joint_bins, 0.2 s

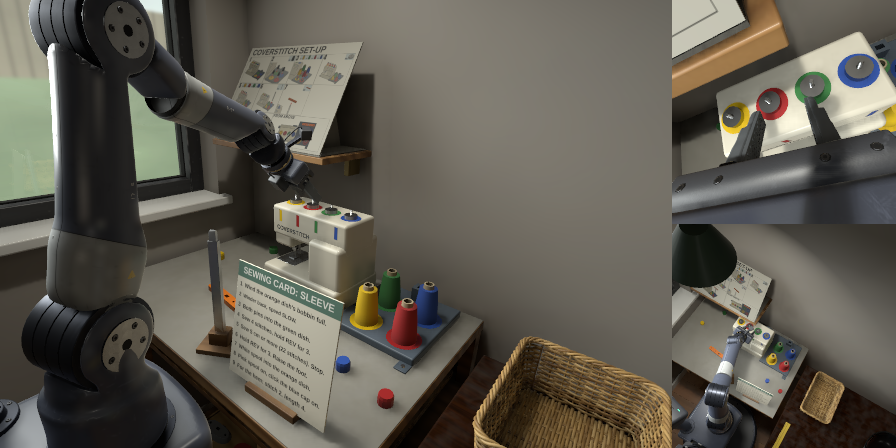R joints -18 16 93 -27 30 -138, 582 116 281, 71 -1 -70, -8 -99 -7, 48. Torso joints 421. Base. Camera -62 -491 520, 73 59 -33, 64 -77 4

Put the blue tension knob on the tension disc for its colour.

139 121 130 164 145 109 111 128 128 128 128
